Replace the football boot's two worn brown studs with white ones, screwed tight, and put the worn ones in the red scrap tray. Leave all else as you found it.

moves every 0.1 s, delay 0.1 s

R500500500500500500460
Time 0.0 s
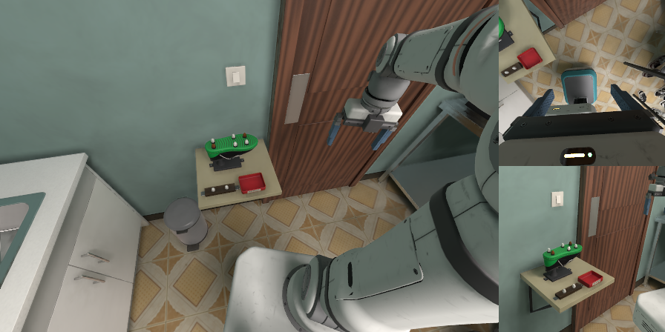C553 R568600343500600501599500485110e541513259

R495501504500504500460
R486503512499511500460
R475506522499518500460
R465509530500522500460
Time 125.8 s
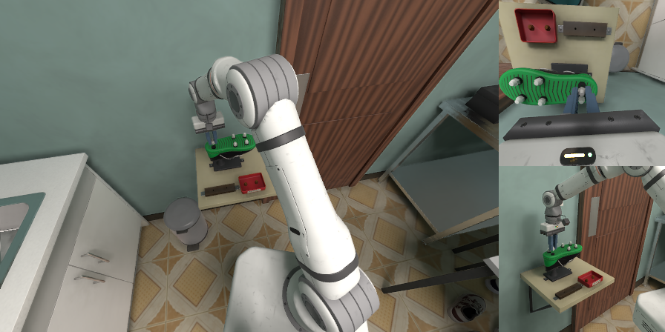C553 R458646389500600500406500466013e502545320

R500505500
hold
hold
hold
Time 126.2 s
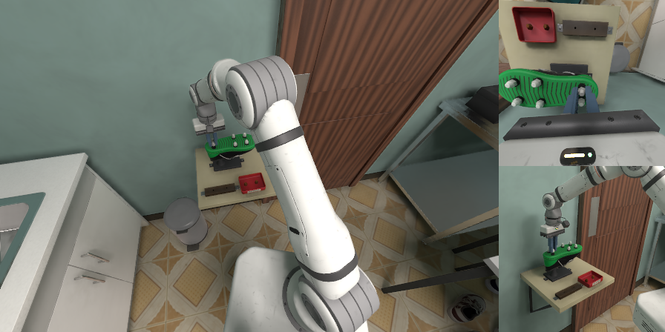C553 R458648389500600500406500466013e502546320

R500502499
R500504499
R500505500
R500504500
R500504500
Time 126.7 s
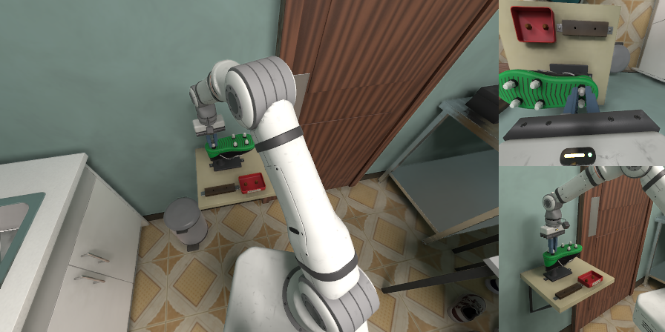C553 R458649389500600500406500466013e502546321

R500503499
R500502499
hold
hold
R500502499500512499500
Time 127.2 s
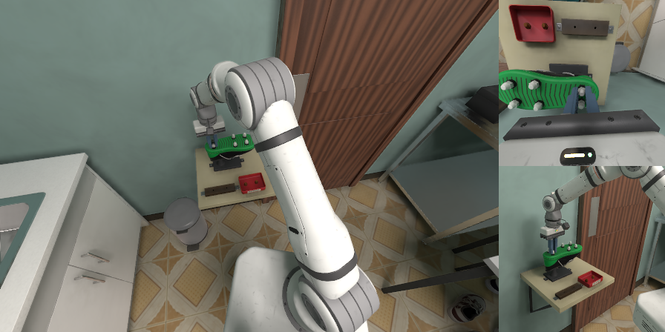C553 R458650389500600500406500466013e502547321

R500502499500527499500
R500502499500541500500
R500502499500551500500
R500501499500556499500
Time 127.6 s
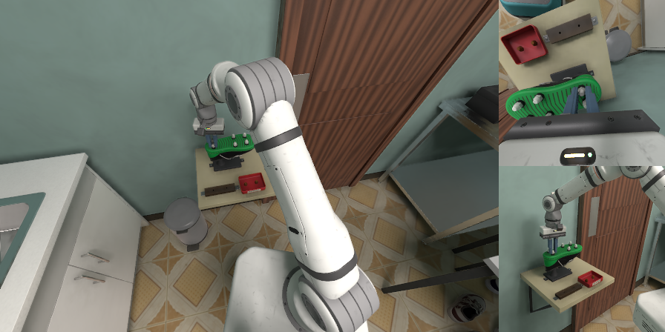C553 R458650389500600500401500510013e502547321

R500501499500557499500
R500501499500557499500
R501501499500557499500
R501501499500558499500
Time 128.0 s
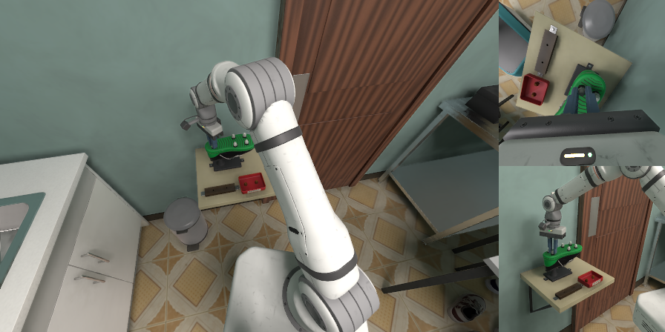C553 R458650389500600500440500580013e501547321

R501501499500558499500
R501501499500557499500
R501501499500557499500
R501501499500557499500
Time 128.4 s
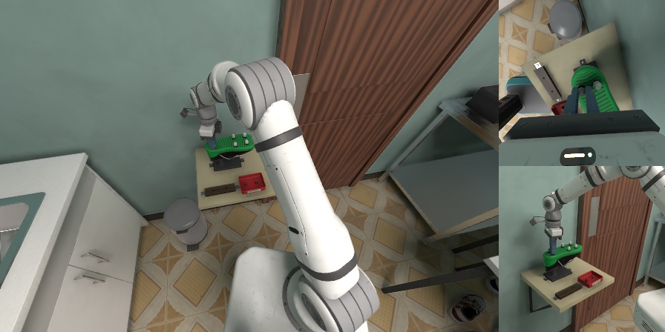C553 R458650389500600500519500598013e502546321

R500501499500557499500
R500501499500557499500
R500501499500557499500
R500501498500557499500
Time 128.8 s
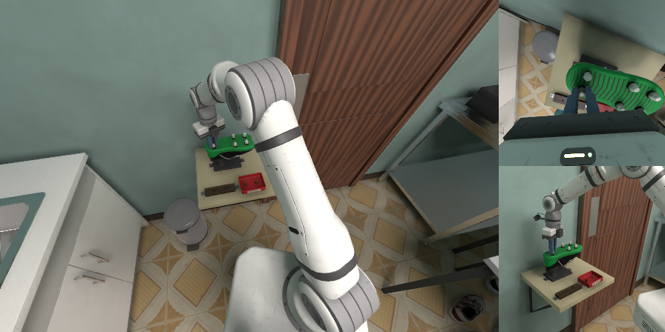C553 R458650389500600500586500551013e502546321

R500501498500557499500
R500501498500557500500
R500501499500557500500
R500501499500557500500
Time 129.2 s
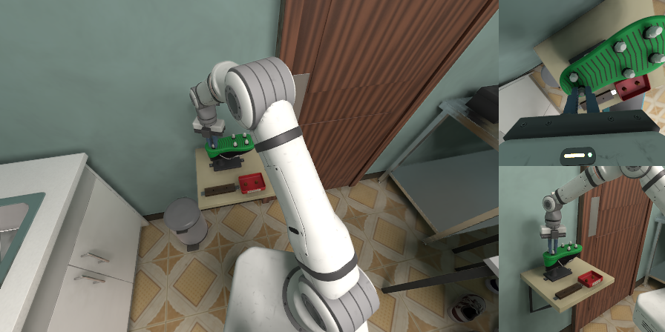C553 R458650389500600501596500471013e502546321

R500501499500557500500
R500501499500557500500
R500501499500557500500
R500501499500557499500
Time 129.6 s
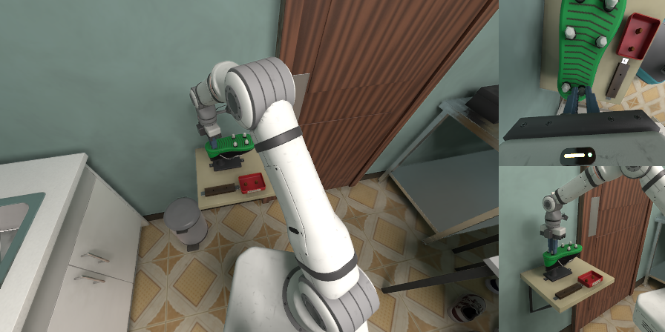C553 R458650389500600500542500409013e502546321

R500501499500557499500
R500501499500557500500
R500501499500555500500
R500501499500546499500
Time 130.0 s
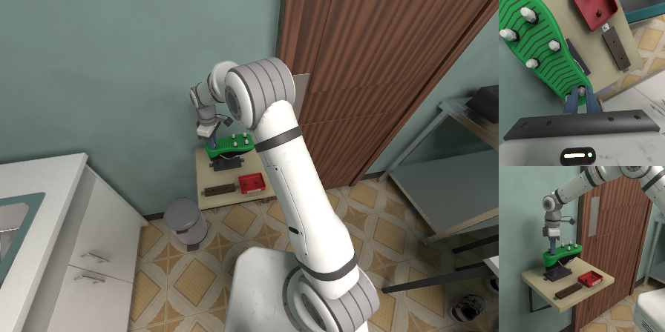C553 R458650389500600500461500408013e502547321

R500501499500535499510
R500501499500520500506
hold
hold
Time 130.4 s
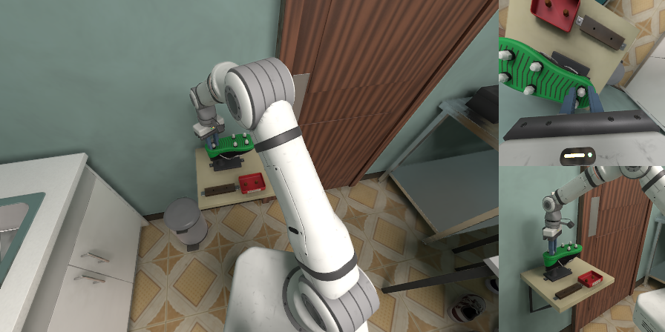C553 R458651389500600500427500432019e502547321

hold
hold
R500500500500480500500
R500500500500460500500
R500500500500449500500
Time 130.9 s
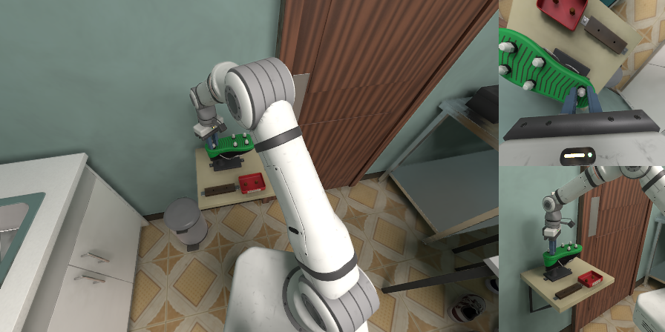C553 R458651389500600500441500419019e501547321

R500499500500445500500
R500499500500443500500
R500500500499443500500
R500500499499444500500
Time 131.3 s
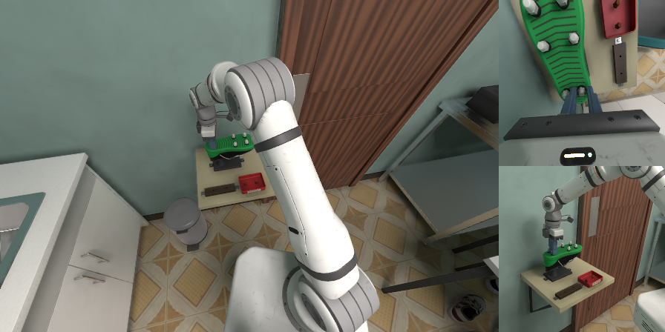C553 R458651389500600500518500402019e501547321

R500500500500444500500
R500499500500443500500
R500499500499443500500
R500500500499444500500
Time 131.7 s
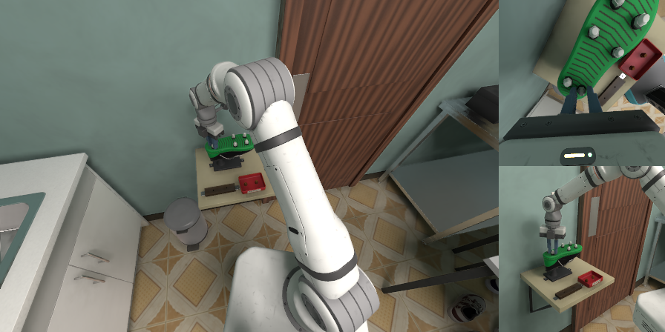C553 R458651389501600500585500447019e501547321

R501500500500444500500
R501500499500443500500
R500499499499443500500
R500500500499443500500
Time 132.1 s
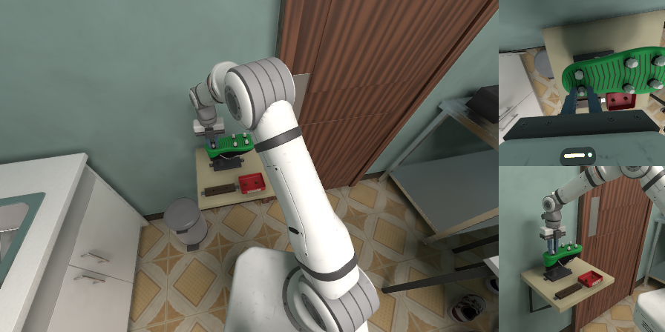C553 R458651389501600500596499527019e501546321

R500500500499443500500
R500500500500444501500
R500500500500444501500
R500500500500443500500
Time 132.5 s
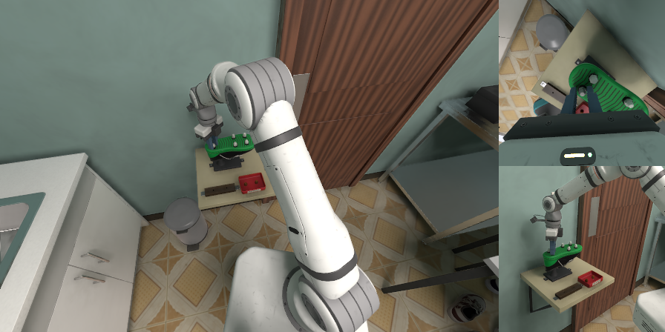C553 R458651389500600500545500589019e502547321

R500500500500443500500
R500499500500444500500
R500499500500444500500
R500500500500443500500
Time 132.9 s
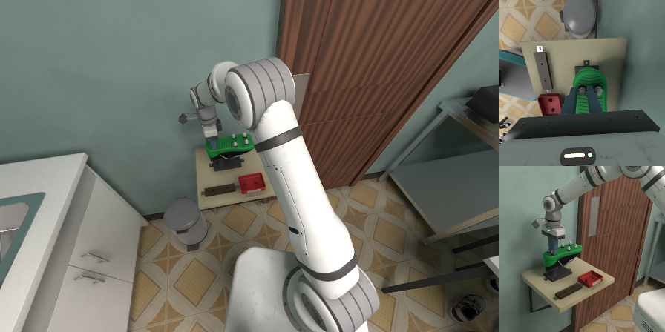C553 R458650389500600500464500593019e502546321

R500500500499444500500
R500500500499447500500
R500500500500453500500
R500500499500471500500
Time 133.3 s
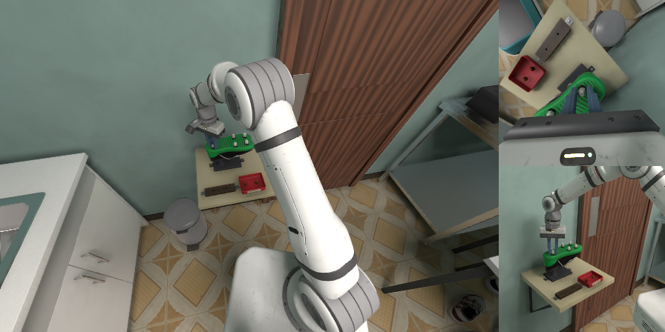C553 R458651389500600500408501540019e501547321

R500499499500489500500
hold
hold
R500500500500500500488
hold
